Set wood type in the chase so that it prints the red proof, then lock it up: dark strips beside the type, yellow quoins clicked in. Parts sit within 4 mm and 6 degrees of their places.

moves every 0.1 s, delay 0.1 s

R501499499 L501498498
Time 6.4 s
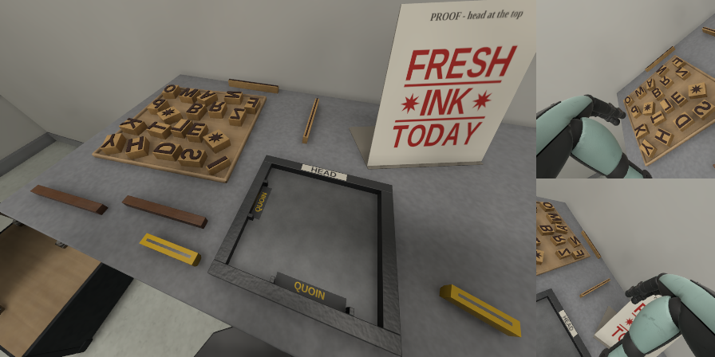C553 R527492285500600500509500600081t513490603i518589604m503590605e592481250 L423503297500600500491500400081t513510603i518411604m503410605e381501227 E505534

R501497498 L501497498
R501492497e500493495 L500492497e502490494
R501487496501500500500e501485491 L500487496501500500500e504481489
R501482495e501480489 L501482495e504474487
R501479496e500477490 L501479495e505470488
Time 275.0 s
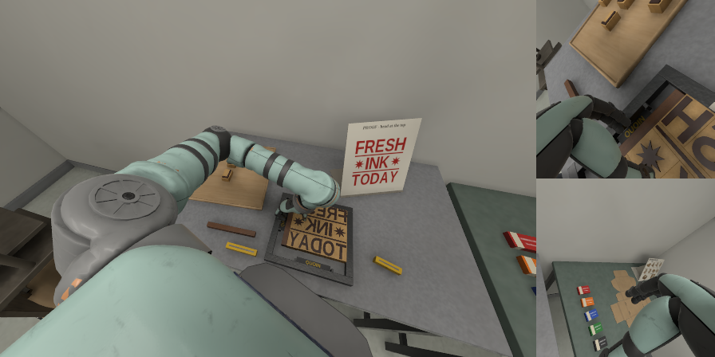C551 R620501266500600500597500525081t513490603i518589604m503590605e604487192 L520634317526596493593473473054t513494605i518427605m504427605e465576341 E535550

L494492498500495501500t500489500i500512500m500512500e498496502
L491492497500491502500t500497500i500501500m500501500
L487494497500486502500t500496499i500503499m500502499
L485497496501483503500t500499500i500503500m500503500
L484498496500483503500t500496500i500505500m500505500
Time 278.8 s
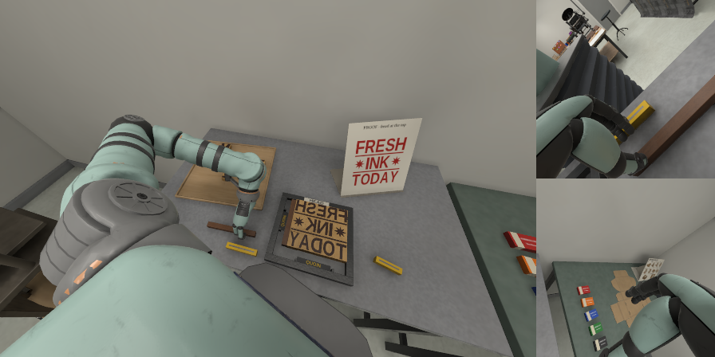C552 R620501266500600500597500525081t513490603i518589604m503590605e604487192 L479634308500600500523500597026t513480605i518441605m504441606e421564336 E535550

L499506498501500500500
L498513498501499500500
L499515499
L499513499
L500509499
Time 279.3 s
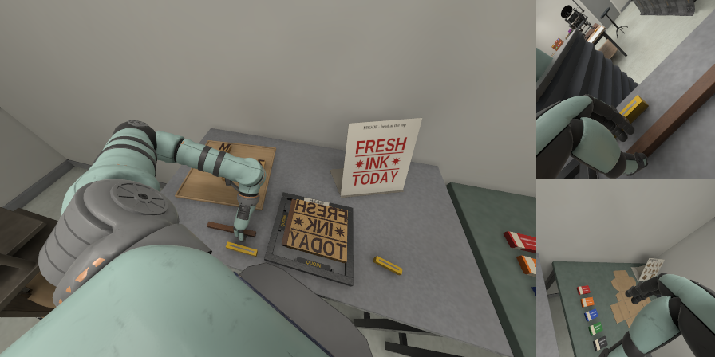C551 R620501266500600500597500525081t513490603i518589604m503590605e604487192 L479639308500600500522500598026t513480605i518441605m504441606e421567335 E535550

L500506499
hold
hold
hold
Lt500494500i500505500m500506500
hold
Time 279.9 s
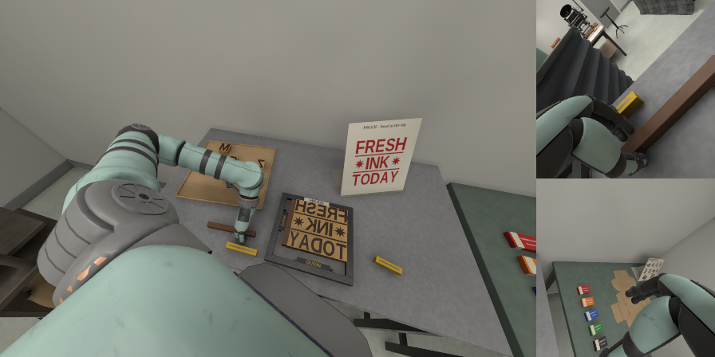C551 R620501266500600500597500525081t513490603i518589604m503590605e604487192 L479642308500600500522500598026t513480605i518441605m504441606e421569335 E535550

Lt500494500i500505500m500506500
Lt500495500i500505500m500506500
Lt500497500i500505500m500506500
Lt500498499i500501500m500502499
Lt500492498i500503499m500502498
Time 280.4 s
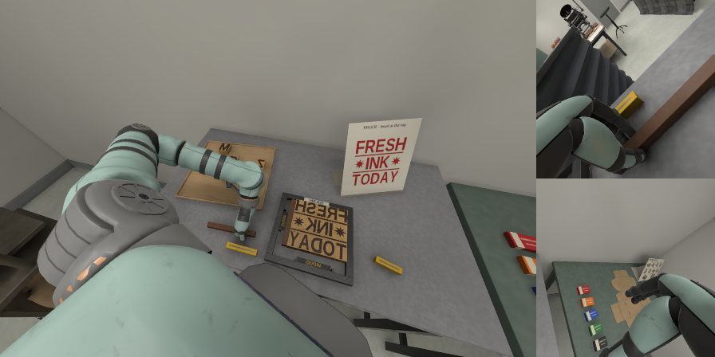C551 R620501266500600500597500525081t513490603i518589604m503590605e604487192 L479642308500600500522500598014t513475605i518448606m504448607e421569335 E535550

Lt501487496i500505498m500503498
Lt501484495i500508497m500505498
Lt501486495
L499497499t501486495i499509497m500507497
L499493499
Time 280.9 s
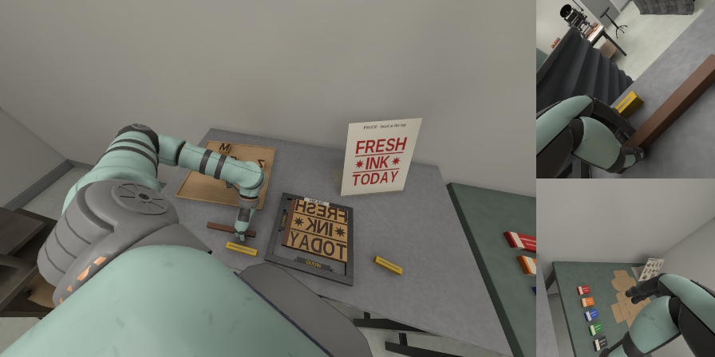C552 R620501266500600500597500525081t513490603i518589604m503590605e604487192 L479642308500600500522500598012t513473604i518448605m503448606e421569335 E535550

L500487499
L500480499
L502475498
L505473497
L514477493
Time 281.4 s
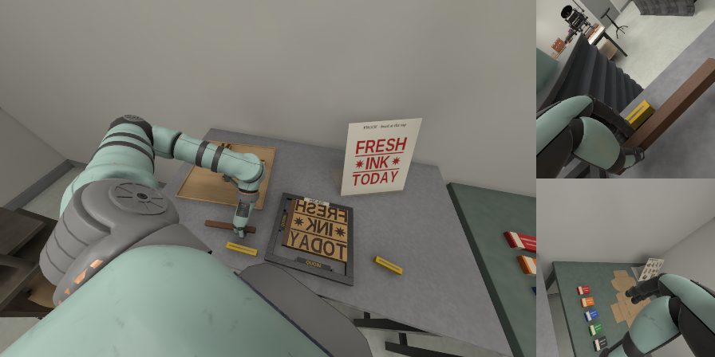C552 R620501266500600500597500525081t513490603i518589604m503590605e604487192 L479632308500600501522499598012t513473604i517448605m503448605e421564336 E535550

L526483489500501499500
L537489485
L545492482
L548494481499500499500
L549495480
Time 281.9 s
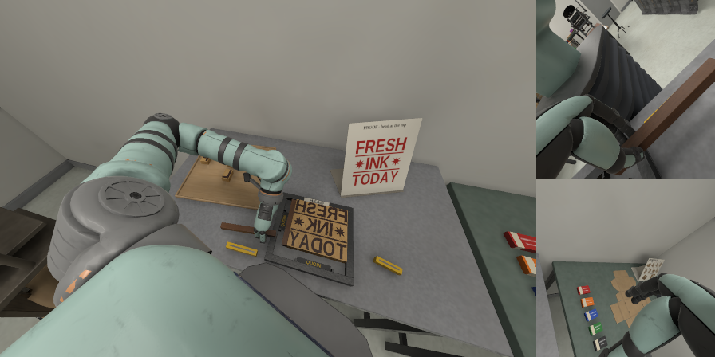C552 R620501266500600500597500525081t513490603i518589604m503590605e604487192 L498625301501600501523499597012t513473604i517448605m503448605e435566341 E535550

L548497480500501498500
L547500480
L548502480
L548504480499500498500
L546504481
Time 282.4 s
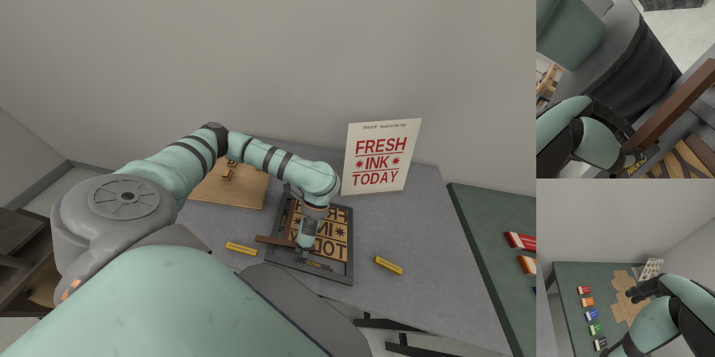C551 R620501266500600500597500525081t513490603i518589604m503590605e604487192 L525626290502600500525499597012t513473604i517448605m503448605e464574342 E535550

L543504483500501498500e542511484
L535503486
L523502490
L512501495
hold
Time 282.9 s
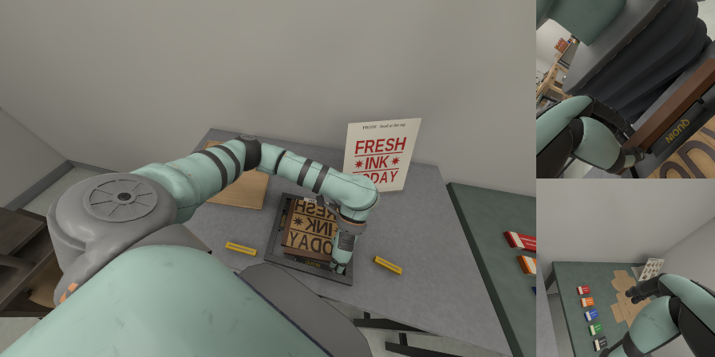C551 R620501266500600500597500525081t513490603i518589604m503590605e603487192 L543628283503600500526500597012t513473604i517448605m503448605e484578335 E535550

hold
Lt500486496m501506498
hold
hold
hold
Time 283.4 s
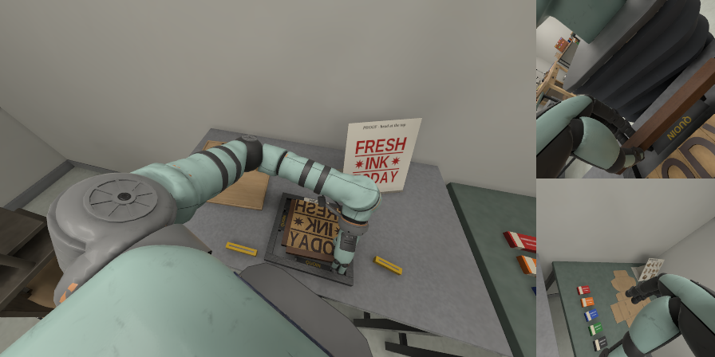C551 R620501266500600500597500525081t513490603i518589604m503590605e604487192 L544628283504600500525499597012t513473605i517448605m504448606e486578334 E535550

hold
hold
L498504500500501499500
L498509500499502499500
L498510499
L499509499500501500500
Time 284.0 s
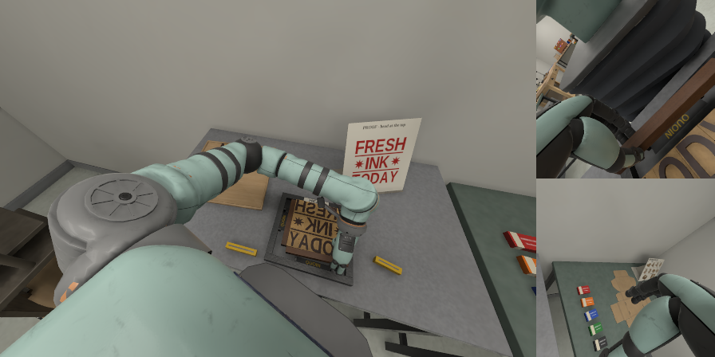C551 R620501266500600500597500525081t513490603i518589604m503590605e604487192 L544631283505600499527500596012t513473605i517448605m504448606e485580334 E535550

L499506499500503500500
L499504500500505500500
L499505500500505500500
L498507499501504500500
L498507498501503500500
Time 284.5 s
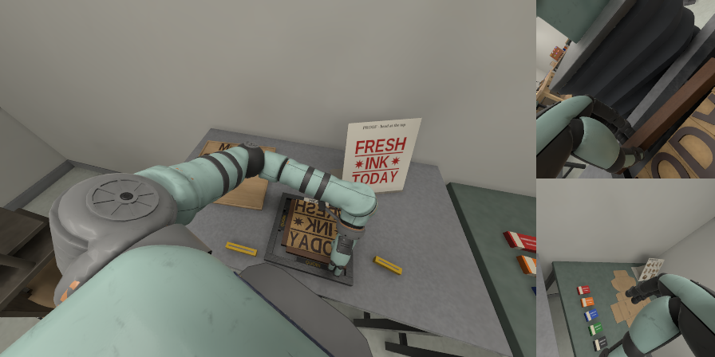C551 R620501266500600500597500525081t513490603i518589604m503590605e604487192 L544635283504600498533500594012t513473605i517448605m504448606e486582332 E535550

L498504498500502500500
L498502499
L499501499
L499500499
hold
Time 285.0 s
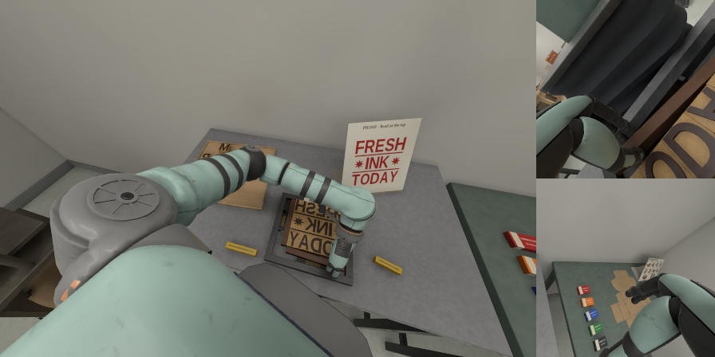C551 R620501266500600500597500525081t513490603i518589604m503590605e604487192 L544638282504600498536500593012t513473605i517448605m504448606e487583331 E535550

hold
Lt500493498i500504499m500503499
Lt500499500i500500501m500501500
L499499500t500501500i500499500m500499500
Lt500501500i500499500m500498500
Lt500502499i500498499m500498499
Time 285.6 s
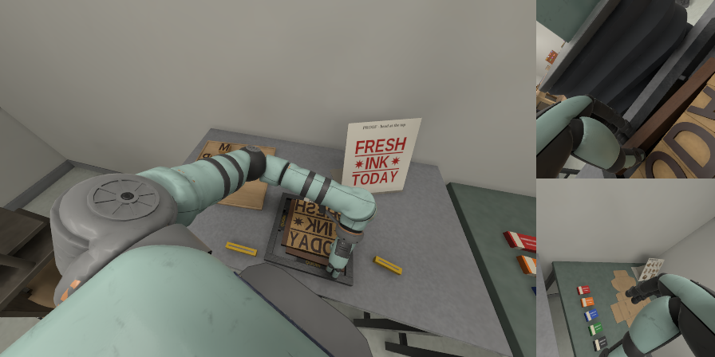C551 R620501266500600500597500525081t513490603i518589604m503590605e604487192 L544638282504600498536500593015t513474605i517447606m504447606e487584331 E535550

Lt500503500i500497500m500497500
Lt500507500i500494500m500495500
Lt500508500
Lt500509501i500498500
Lt499509501
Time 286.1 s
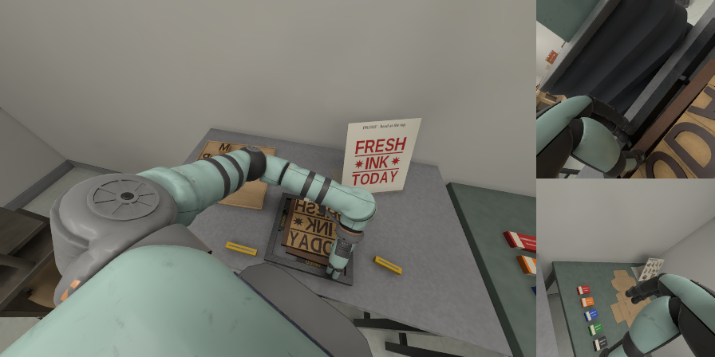C551 R620501266500600500597500525081t513490603i518589604m503590605e604487192 L544638282504600498536500593022t513476604i517441606m504442606e487584331 E535550

L498499499t499509501
L497499496t499509501
L497496495t500508501
L498489496
L499488498t500503500
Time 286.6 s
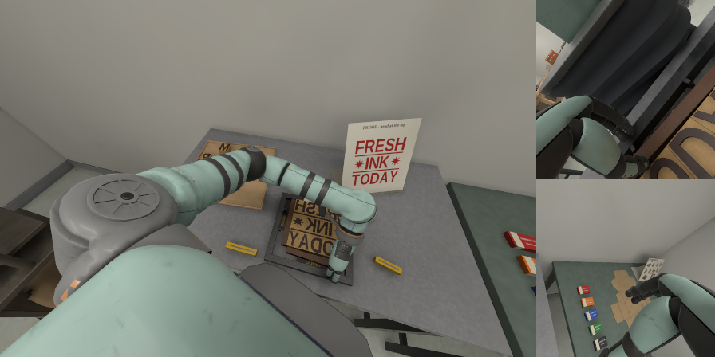C551 R620501266500600500597500525081t513490603i518589604m503590605e604487192 L543637280504600499536500593030t512484605i517441606m504441606e487584331 E535550

Lt500497500
L498497499t500495500
L498498499
hold
L497499502502500499500t500504500i500494500m500494500
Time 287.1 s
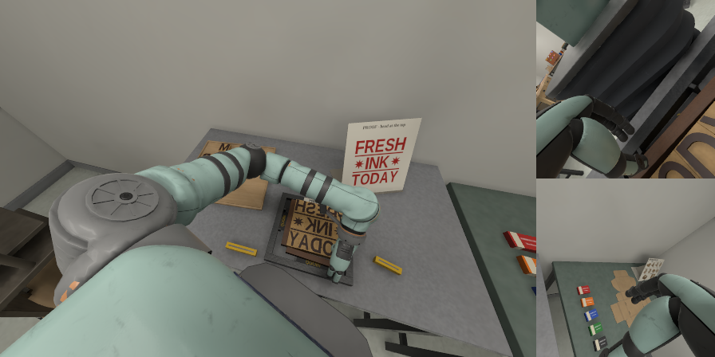C551 R620501266500600500597500525081t513490603i518589604m503590605e604487192 L543635280504600499536500593028t513482605i517441606m504441606e487582332 E535550

L492498506506499498500t500510500i500489500m500489500
L487498512510497498500t500512500i500487500m500487500
L482497517514495498500
L481497518515495498500
L485497515513496498500
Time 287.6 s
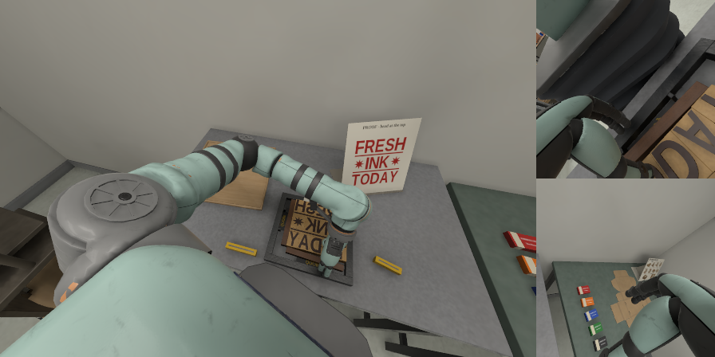C551 R620501266500600500597500525081t513490603i518589604m503590605e604487192 L538634286507599513532485594051t513492605i518429606m504429606e483579335 E535550

L490501509508497499500
L496506503
L499509500
L499509499
L499507501
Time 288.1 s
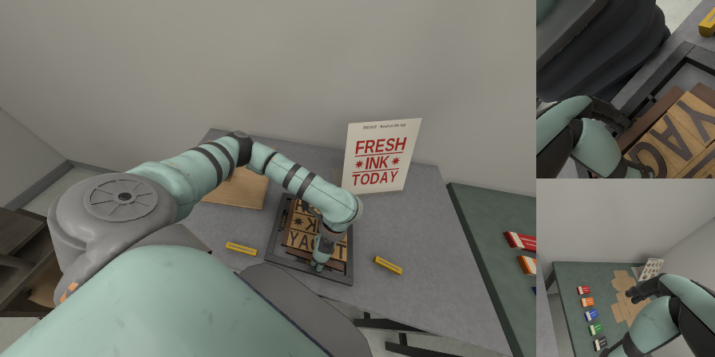C551 R620501266500600500597500525081t513490603i518589604m503590605e604487192 L534636291508596526527473592054t513494605i518427606m504427606e479577337 E535550

L500503504m500499500
L500501504
L500500503m500498500
L499499500m500499500
L498497497
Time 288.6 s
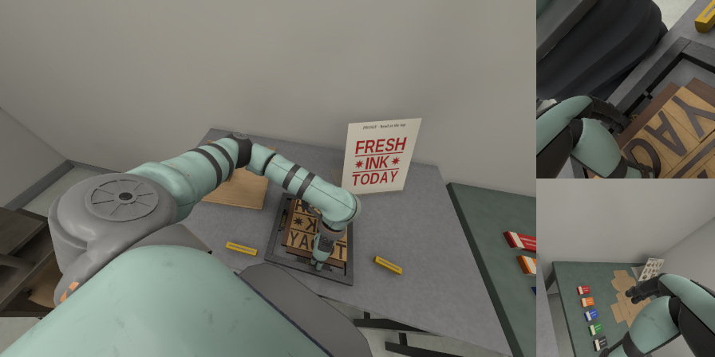C551 R620501266500600500597500525081t513490603i518589604m503590605e604487192 L535638292508596526527473593054t513494605i518427606m504427605e479578337 E535550

L498492496
L499486497
L499487499
L498493500
L499497500
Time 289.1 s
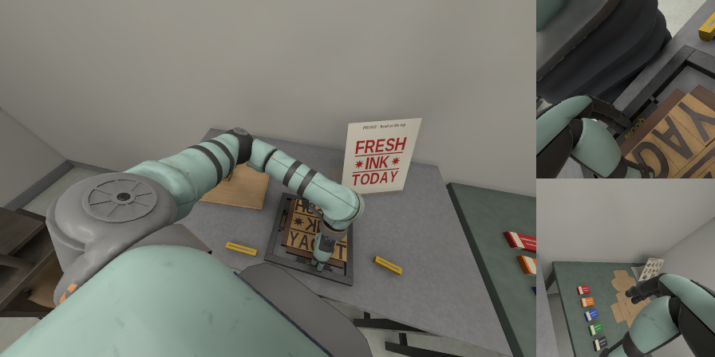C551 R620501266500600500597500525081t513490603i518589604m503590605e604487192 L534634291508596526527473592054t513494605i518427606m504427605e480575338 E535550

hold
hold
R497503500500502500500t500505501i500495501m500494500 L497495501
R496509500500505500500t500511501i500489501m500489500 L495490504500498500500
R493518501500510500500t500511501i500488501m500488500 L490483512499494500500
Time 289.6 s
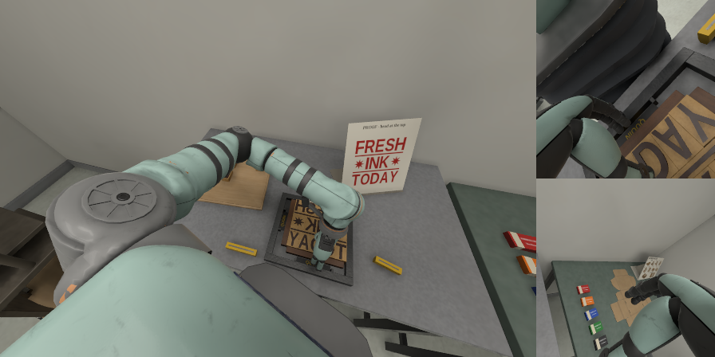C551 R619502266500600500597500524081t513491604i518587605m503588605e604487192 L534633291508596526527473592054t513494605i518427606m504427605e479574339 E535550

R491526503500515500500t500512500i500489500m500488500 L484476520498490500500
R489531504500517500500t500511500i500489500m500488500 L478472528497486500500e463481514
R488533504500518500500t500512500i500490500m500488500 L474470534497483501500e455479512
R489534504500519500500t500512500i500489500m500488500 L472469536497482501500
R490534503500519500500t500503500i500496500m500499500 L472469537496482500500
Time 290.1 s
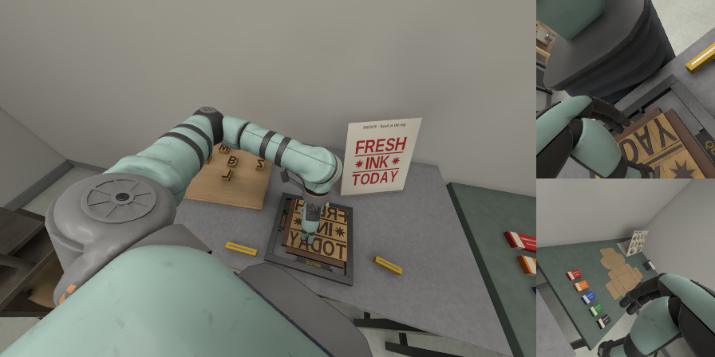C552 R615519268500600500600500493043t513511605i518567606m503567605e605488196 L523619305501597523503477597054t513494605i518427606m504427605e463565345 E535550

R490534503500519500500t501511498i500492498m500496499 L472470537496482500500
R490534503500519500500t500500499i500497500m500497500 L472469536497482500500
R490535503500518500500t500503500i500497500m500495500 L472469536497482500500
R490534503500518500500t500512498i500492499m500496499 L472470537496482500500
R490534502500519501500t503531490i499480494m500491497 L472472537496481499500
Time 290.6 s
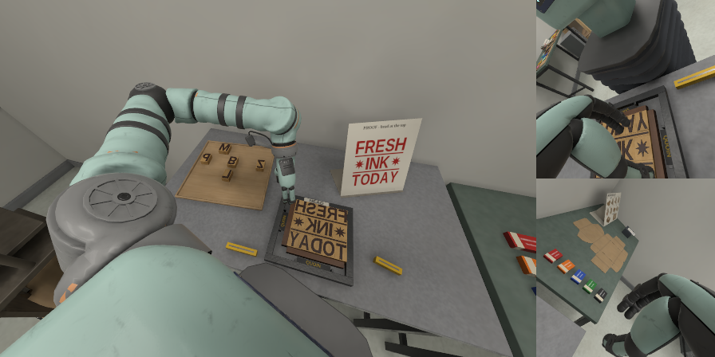C552 R611538270501600500592500461031t513517604i518560605m504561605e608491208 L510604323496599516473483595054t513494605i518427606m504427605e436550344 E535550

R491534503500519501500t500499500i500501500m500499500e506513525 L472474537497481499500
R491535503500519500500t499489503m500502501 L472476537497482499500
R491535502500519500500 L472478536497482499500
R491534502501519500500m500502501 L471478536498482499500
R492534502501519500500 L471477536498482498500
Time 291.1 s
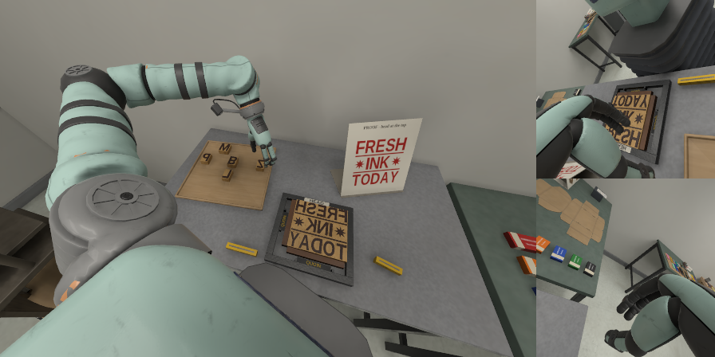C552 R605559273500600500570500428025t513521604i518558605m503559605e612499221 L493589346495600507438492578054t513494605i518427606m504427605e418538335 E535550

R491535502500518500500 L472477536498481498500
R491535503500518500500 L472478536498481498500
R491534503501519501500 L474480534498483498500
R491534502501519501500 L477481530499485498500e494510497
R492535502500519500500 L483485521500488498500e495515499
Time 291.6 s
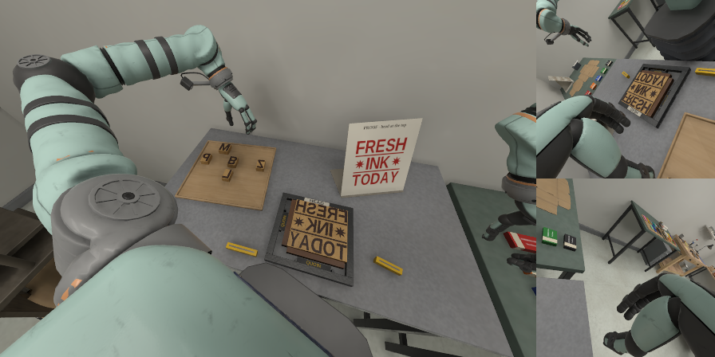C552 R600579275500600500540500408027t512519605i518559605m503560605e618515232 L478578366498600501415498553054t513494605i518427606m504427605e410532329 E535550

R491535502500519500500 L488492512500493499500e498512501
R491534502501518500500 L495495505500497500500
R492535502501518500500e504541506
R492535502501519500500e503544504
R491535502501519500500
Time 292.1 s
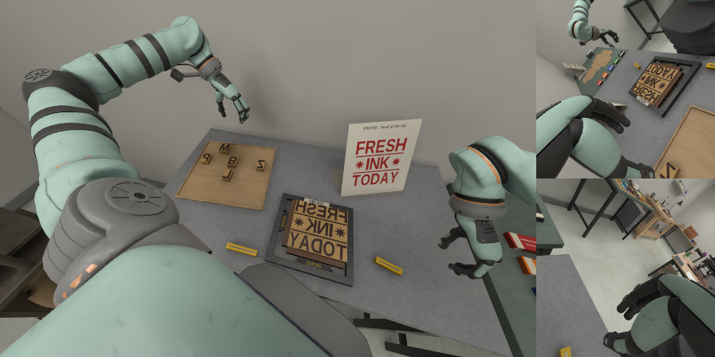C552 R595600277501600500505500400027t512519605i518559605m503560605e621537237 L473575372500600500410500544054t513494605i518427606m504427605e409537328 E535550

R491535503500518500500
R491534503500518500500
R491534502501519500500
R491534502501519500500
R492532502501517500500
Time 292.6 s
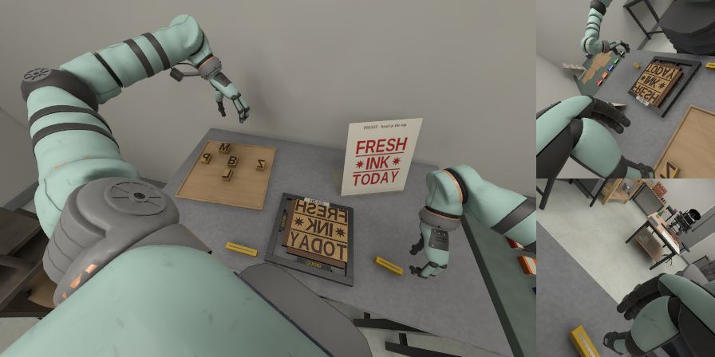C552 R590619279501600499469499405027t512519605i518559605m503560605e620558238 L473575372500600500410500544054t513494605i518427606m504427605e409537328 E535550

R493529502501515500500
R494521501501511500500
R496512500501507500500
R498505499
R500500499500501500500
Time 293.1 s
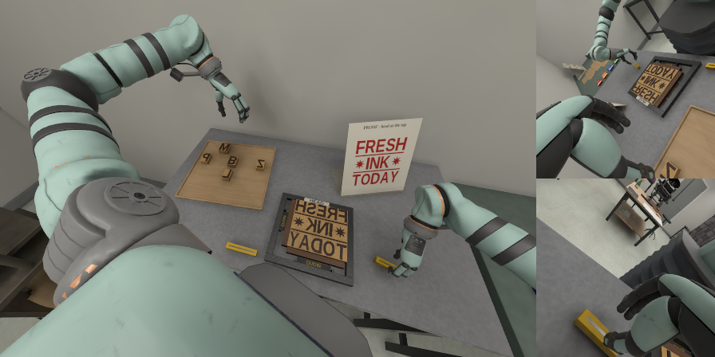C552 R586631281500600500449500414027t512519605i518559605m503560605e617571236 L473574372500600500410500544054t513494605i518427606m504427605e409537328 E535550

R501498499
hold
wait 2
L501498497
hold
L501498497
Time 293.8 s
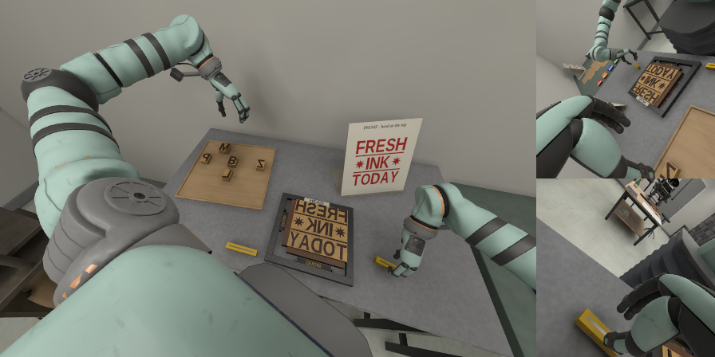C552 R586632281500600499448500414027t512519605i518559605m503560605e617572236 L473575372500600500410500544054t513494605i518427606m504427605e409537328 E535550

hold
hold
R500503500501500500500
R501506500
R501508500501500501500
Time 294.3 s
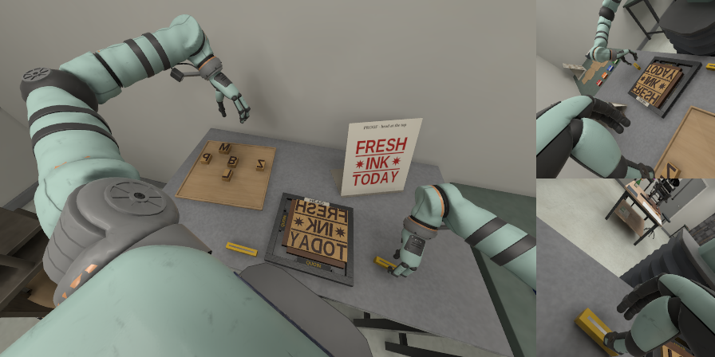C552 R587632281501600500448500414027t512519605i518559605m503560605e617572236 L474574371500600500410500544054t513494605i518427606m504427605e409537328 E535550

R500509499
R500511499e495510500
R500512499
R500509499
R500506498
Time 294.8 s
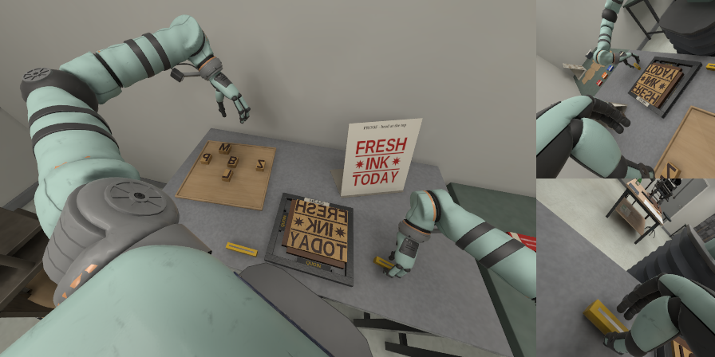C552 R587638281500600500448500414027t512519605i518559605m503560605e615576236 L474575371500600500410500544054t513494605i518427606m504427605e409537328 E535550

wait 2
R500499499
hold
Rt500504500i500498501m500497500
Rt500506500i500496501m500495500
Rt500506500i500495500m500495500
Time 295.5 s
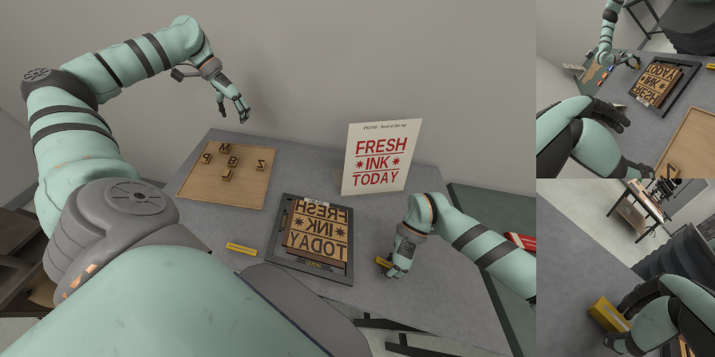C552 R587641281500600501448500414026t513520605i518558605m503559605e615577236 L474575371500600500410500544054t513494605i518427606m504427605e409537328 E535550

Rt500505500i500493500m500495500
Rt500505500i500493500m500495500
Rt500500499i500497500m500494500
Rt500505498i500497498m500499499
Rt501511496i500494497m500499498
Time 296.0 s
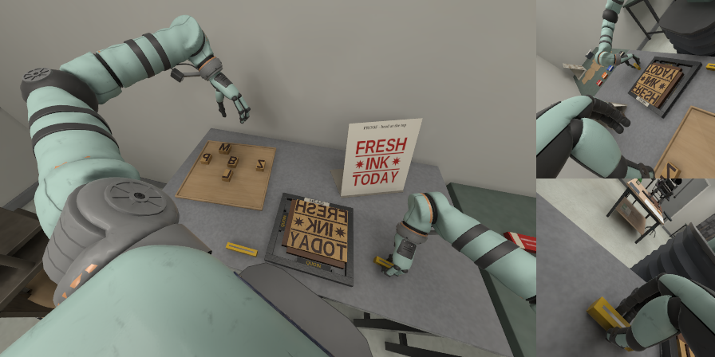C552 R587641281500600501448500414015t512524605i518552606m503552606e615577236 L474575371500600500410500544054t513494605i518427606m504427605e409537328 E535550

Rt502517495i500492497m500498498
Ri499491497m500496498
R500498498t502514496
R500495498
R500490499
